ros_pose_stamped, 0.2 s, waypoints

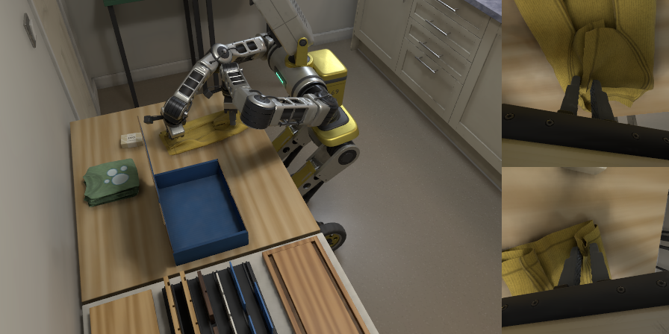R 542 4 25, 12 -48 -87, 12 -86 50, 15. L 306 27 39, 0 0 -100, -36 -93 0, 17. Base. Camera 613 1231 1052, -21 -67 -71, -95 32 -2
right_pose: {position: {x: 0.5417, y: 0.0036, z: 0.0246}, orientation: {x: 0.963, y: 0.075, z: 0.044, w: 0.254}}
right_gripper: {position: 0.0147}
left_pose: {position: {x: 0.3064, y: 0.0269, z: 0.0391}, orientation: {x: -0.984, y: 0.181, z: -0.001, w: 0.001}}
left_gripper: {position: 0.0173}
base: {forward: 0.0000, left: 0.0000, turn_left: 0.000}

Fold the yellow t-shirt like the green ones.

right_pose: {position: {x: 0.5417, y: 0.0040, z: 0.0263}, orientation: {x: 0.963, y: 0.075, z: 0.044, w: 0.254}}
right_gripper: {position: 0.0187}
left_pose: {position: {x: 0.3063, y: 0.0274, z: 0.0390}, orientation: {x: -0.983, y: 0.181, z: -0.001, w: 0.001}}
left_gripper: {position: 0.0218}
base: {forward: -0.0002, left: 0.0000, turn_left: 0.000}
